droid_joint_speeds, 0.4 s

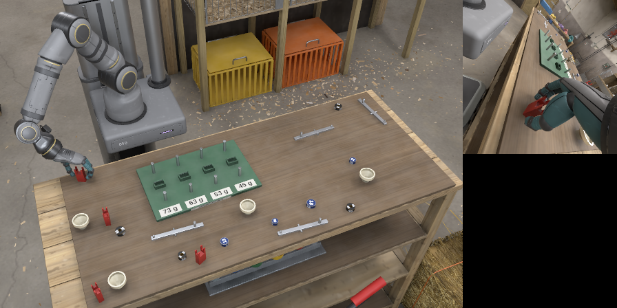R joints 61 21 7 114 33 68 -136, 309 -202 41, 0 0 -100, 45 89 0, 37, tips 13 14 104, 20 64 105, 5 64 105. Torso joints 532. Base. Camera 1422 -141 1160, -65 26 -72, 38 93 -1

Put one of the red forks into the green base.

[0.00, 0.00, 0.00, 0.00, 0.00, 0.00, 0.00, 0.80, 0.000, 0.030, 0.000, 0.000, -0.030, 0.000, 0.000, -0.029, -0.001, 0.000, 0.000, 0.000, 0.000]
